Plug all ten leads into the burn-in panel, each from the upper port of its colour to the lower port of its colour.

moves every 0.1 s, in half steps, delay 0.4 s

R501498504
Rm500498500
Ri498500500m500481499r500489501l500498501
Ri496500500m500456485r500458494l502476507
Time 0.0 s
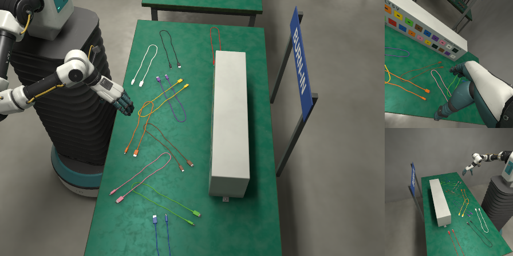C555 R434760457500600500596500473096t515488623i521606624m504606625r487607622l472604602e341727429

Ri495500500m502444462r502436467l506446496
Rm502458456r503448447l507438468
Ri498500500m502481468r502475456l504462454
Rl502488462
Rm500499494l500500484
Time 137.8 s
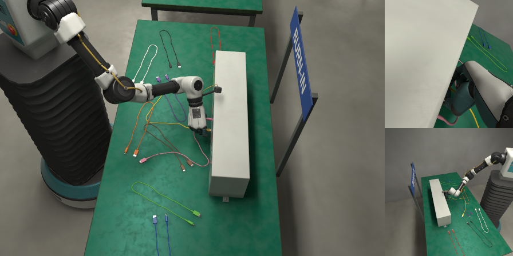C555 R520822472524597500498500400001t519534606i519554608m507546563r490543556l478542551e435754471

R502492502502500508500
R502494504500502506500
R504496504498504498500
R502498504498502492500
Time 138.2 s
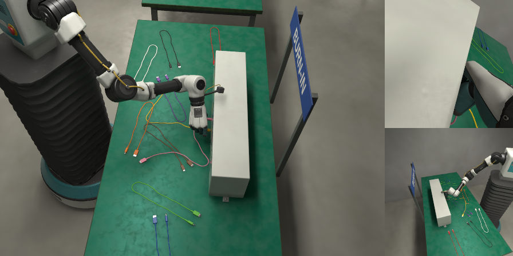C555 R520822472520598500498500400001t519534606i519554608m507546563r490543556l478542551e437754472

R502498502499498488500
R502498500500494492500
R504496500500492498500
R504492502500494506500
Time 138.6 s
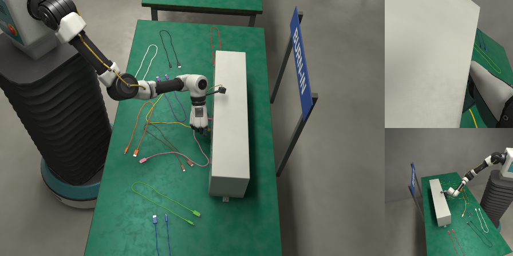C555 R520822472517599499497500400001t519534606i519555608m507546563r490543556l478542551e438754474

R504492504502498508500
R504494504502502504500
R504496504500504498500
hold
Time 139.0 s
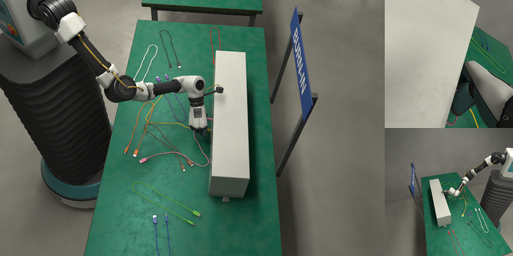C555 R521822472522598500499500400001t518534606i519554608m507546563r490543556l478542551e436754472

hold
R502498504499498490500
R502502502499498478500
R500504502498496472500
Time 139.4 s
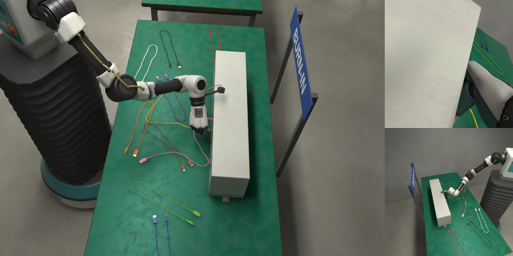C555 R521822472519598500499500400001t518534606i519555608m507546563r490543556l478542551e437753472

R500502502498496474500
R502500504499498484500
R502498504
hold
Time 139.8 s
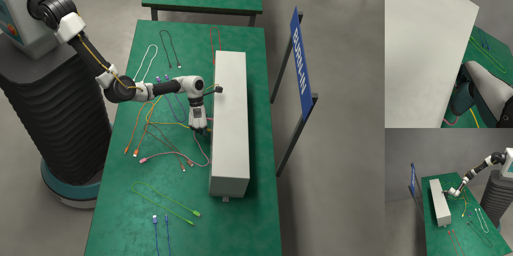C555 R521822472526597500499500400001t518534606i519555608m507546563r490543556l478542551e435754471

hold
R502496502
R502498502
hold
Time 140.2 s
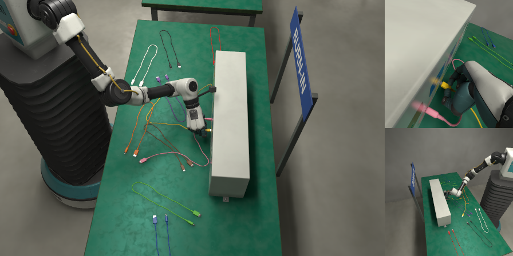C555 R521823472537593499500499400001t519534606i519554608m507546563r490543556l478542551e432755468

hold
hold
R502498502
hold
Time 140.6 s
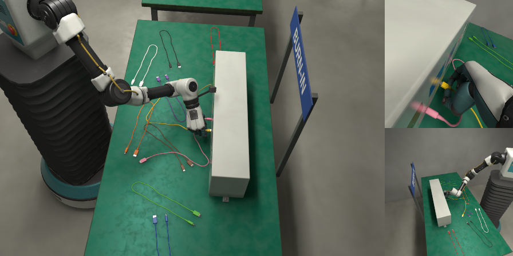C555 R521823472537593499500499400001t518534606i519554608m507546563r490543556l478542551e432755468

R502498502
hold
hold
hold
R500498502
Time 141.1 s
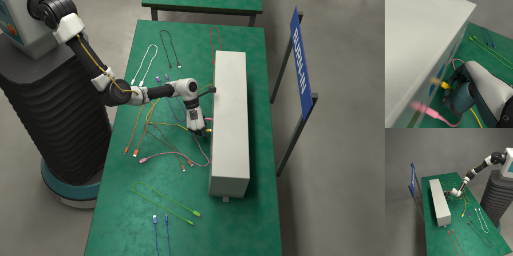C555 R521824472537593499500499400001t518534606i519554608m507546563r490543556l478542551e432755468

hold
hold
R500498502
hold
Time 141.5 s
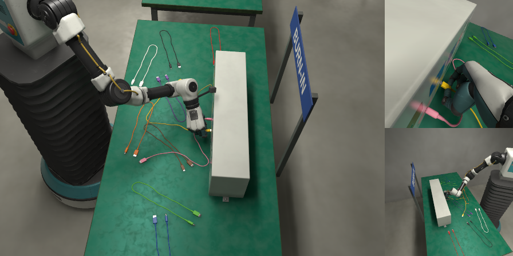C555 R521824472537593500500499400001t518534606i519554608m507546563r490543556l478542551e432755468

hold
R500498500
R500500500
hold
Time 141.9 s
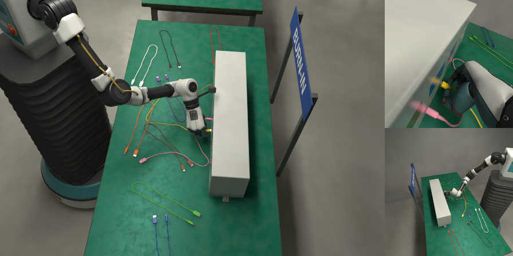C555 R521824472537593500500499400001t518534606i519554608m507546563r490543556l478542551e431755468

hold
R500498502
hold
hold
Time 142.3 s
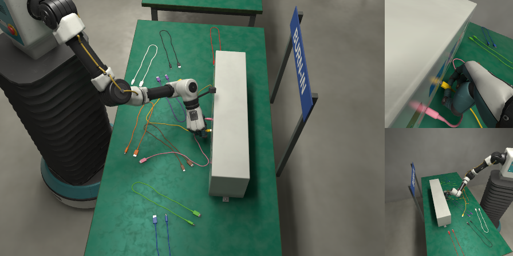C555 R521824472537593500500500400001t518534606i519554608m507546563r490543556l478542551e431756468

R498494502500500498500
R498492502
R498490502500502498500
R498490504498502498500
